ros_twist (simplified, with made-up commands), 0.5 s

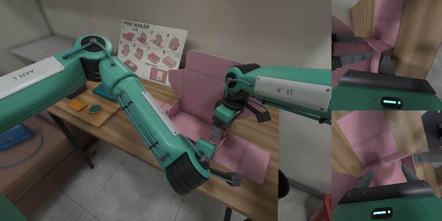R 616 -157 91, -8 1 -100, -96 28 8, 85. L 523 -141 63, 73 -4 -68, -68 3 -73, 0. Base. Camera 228 -169 523, 61 38 -70, 53 -85 0

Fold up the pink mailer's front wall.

right_twist: {linear: {x: -0.005, y: -0.020, z: -0.001}, angular: {x: 0.06, y: -0.01, z: 0.45}}
right_gripper: {position: 0.085}
left_twist: {linear: {x: 0.021, y: 0.000, z: -0.005}, angular: {x: -0.01, y: -0.07, z: 0.01}}
left_gripper: {position: 0.000}
cmd_vel: {linear: {x: 0.000, y: 0.000}, angular: {z: 0.000}}
